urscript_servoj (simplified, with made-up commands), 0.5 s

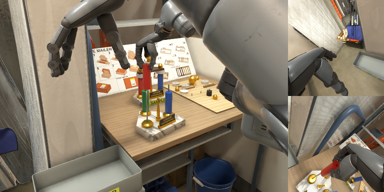R joints 84 38 -59 113 58 -94 76, 538 73 291, 2 1 -100, 98 19 3, 22, tips 16 25 124, 25 64 125, 6 64 125, -14 43 56. L joints 100 147 -60 124 -84 100 -132, 291 441 408, 0 -1 -100, -64 -77 1, 96, tips 17 13 122, 29 -106 123, 6 -107 125, -18 -107 121. Torso joints 605. Base. Camera -77 650 509, 68 -62 -38, -68 -73 -3
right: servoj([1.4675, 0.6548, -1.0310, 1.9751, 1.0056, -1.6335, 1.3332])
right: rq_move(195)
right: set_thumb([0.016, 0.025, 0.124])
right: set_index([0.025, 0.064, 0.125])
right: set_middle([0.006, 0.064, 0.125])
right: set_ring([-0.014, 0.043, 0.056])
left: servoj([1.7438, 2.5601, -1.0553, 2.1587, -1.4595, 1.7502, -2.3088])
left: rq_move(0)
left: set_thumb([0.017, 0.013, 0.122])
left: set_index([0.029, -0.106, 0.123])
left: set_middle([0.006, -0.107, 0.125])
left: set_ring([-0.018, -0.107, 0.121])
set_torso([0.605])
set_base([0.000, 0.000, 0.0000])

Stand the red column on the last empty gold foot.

right: servoj([1.4546, 0.6393, -1.0507, 1.9831, 0.9816, -1.6263, 1.3553])
right: rq_move(234)
right: set_thumb([0.019, 0.047, 0.118])
right: set_index([0.024, 0.052, 0.122])
right: set_middle([0.006, 0.055, 0.121])
right: set_ring([-0.013, 0.042, 0.057])
set_base([0.000, 0.000, 0.0002])
